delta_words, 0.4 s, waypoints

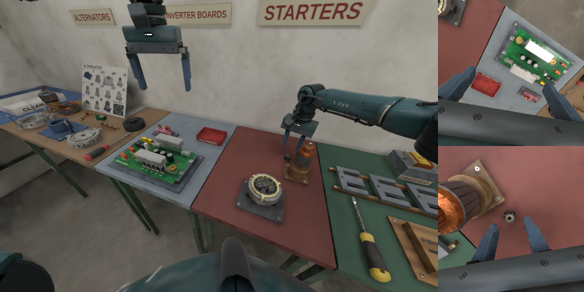R 296 379 466, 0 100 -1, -76 1 65, 42. L -141 120 396, 0 100 0, -100 0 8, 110. Base. Camera 463, 0 64 77, 100 0 0

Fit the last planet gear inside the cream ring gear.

R right 12 down 48 away 5 ccw 2 L right 0
